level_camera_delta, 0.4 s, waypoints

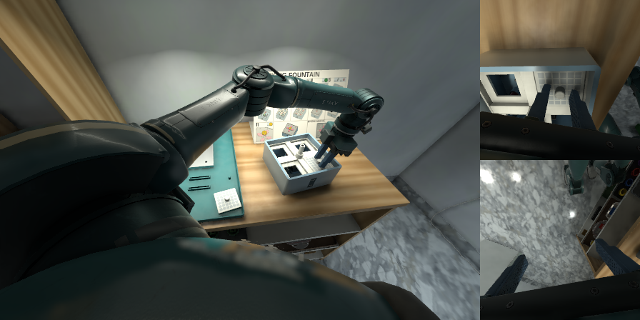R 396 164 -90, 0 100 0, -73 0 69, 110. L 280 397 389, -18 98 0, 2 0 -100, 32. Base. Head 43 46. Camera 484, 0 71 70, 100 0 0

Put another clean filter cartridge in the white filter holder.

L486459506500503500500 B500500500
